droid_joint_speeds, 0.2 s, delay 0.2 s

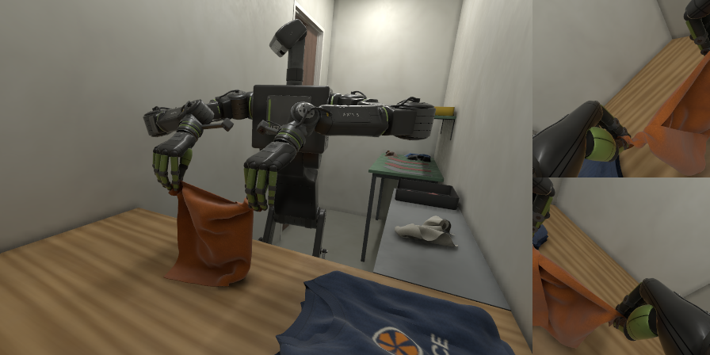R joints 69 46 -71 114 35 -78 65, 548 -170 215, 19 -1 -98, 98 -1 19, 0, tips 13 40 124, 22 49 125, 3 50 126, -13 47 122, -28 49 109. L joints 85 33 -89 97 48 -55 54, 590 57 215, 18 -7 -98, -91 37 -19, 0, tips 13 -42 124, 22 -48 125, 5 -50 127, -12 -47 121, -28 -49 110. Torso joints 443. Base. Camera 1114 243 405, -93 -29 -23, -31 95 4

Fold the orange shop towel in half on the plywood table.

[-0.17, 0.05, -0.07, 0.16, -0.11, 0.00, 0.11, 1.00, 0.000, 0.000, 0.000, 0.000, 0.000, 0.000, 0.000, 0.000, 0.000, 0.000, 0.000, 0.000, 0.000, 0.000, 0.000, -0.07, 0.07, -0.15, 0.19, -0.14, -0.02, 0.19, 1.00, 0.000, 0.000, 0.000, 0.000, 0.000, 0.000, 0.000, 0.000, 0.000, 0.000, 0.000, 0.000, 0.000, 0.000, 0.000, 0.011, 0.000, 0.000, 0.00]
